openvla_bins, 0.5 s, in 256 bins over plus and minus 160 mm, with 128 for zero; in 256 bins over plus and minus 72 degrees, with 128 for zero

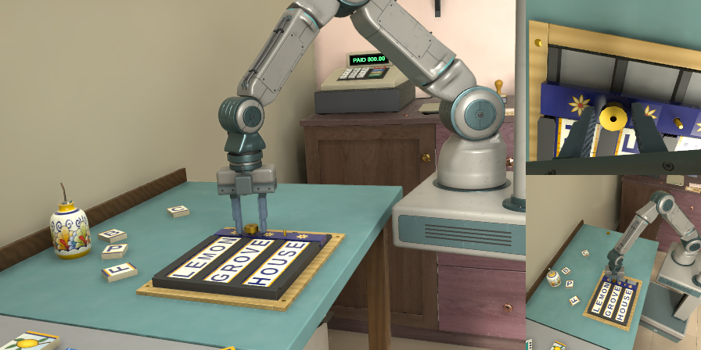R -23 103 1163, 8 97 23, 99 -4 -16, 37. Base. Camera 398, -8 -97 -22

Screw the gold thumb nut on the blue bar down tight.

128 128 128 127 115 125 1 128 128 128
